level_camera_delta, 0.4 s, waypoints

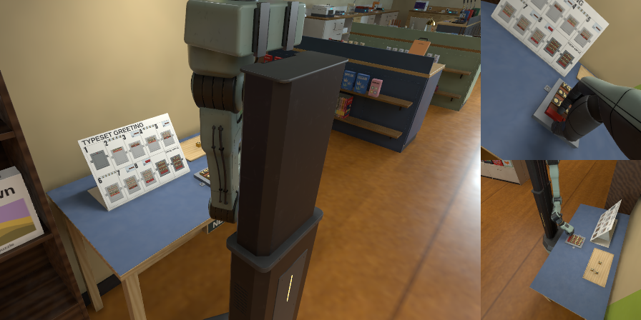R -32 779 1138, 1 100 0, -77 1 63, 9, tips 20 36 149, 21 76 150, 8 52 82, -14 48 77. Base. Camera 835, 2 51 86, 100 -4 0

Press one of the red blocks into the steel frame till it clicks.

R504511498497496496499i501499500m500500507r500500503 B500500500
